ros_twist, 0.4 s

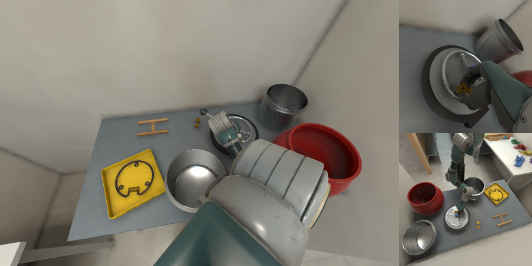R 277 -461 103, 0 0 -100, -1 -100 0, 18, tips 14 31 123, 23 66 125, 5 63 124, -10 43 56, -22 42 51. Base. Head -48 56. Camera 97 -56 733, 37 -41 -83, -74 -67 0

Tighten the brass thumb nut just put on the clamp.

twist: {linear: {x: -0.004, y: 0.000, z: 0.001}, angular: {x: 0.01, y: 0.00, z: 0.04}}
gripper: {position: 0.005}
thumb: {thumb_x: -0.016, thumb_y: -0.046, thumb_z: 0.015}
index: {index_x: 0.003, index_y: 0.026, index_z: 0.006}
middle: {middle_x: 0.000, middle_y: 0.019, middle_z: 0.008}
ring: {ring_x: 0.000, ring_y: 0.000, ring_z: 0.000}
little: {little_x: 0.000, little_y: 0.000, little_z: 0.000}
cmd_vel: {linear: {x: 0.000, y: 0.000}, angular: {z: 0.000}}
head: {pan: 0.00, tilt: 0.00}
